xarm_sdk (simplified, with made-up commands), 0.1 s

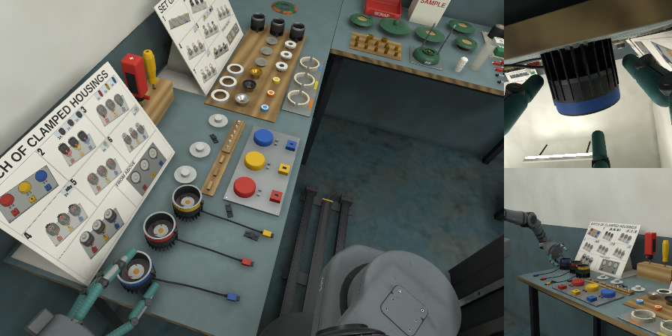R 510 15 855, -16 -97 -17, 87 -5 -49, 99. Base. Camera 272 209 1521, 10 -62 -78, -96 -28 10
arm.set_servo_cartesian([510.2, 15.3, 855.5, -109.5, 58.7, 153.9])
arm.set_gripper_position(655)
base.move(0.0, 0.0, 0.0)

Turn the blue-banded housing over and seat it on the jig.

arm.set_servo_cartesian([509.3, 8.2, 854.5, -109.7, 58.6, 153.8])
base.move(0.0, -0.1, 0.0)
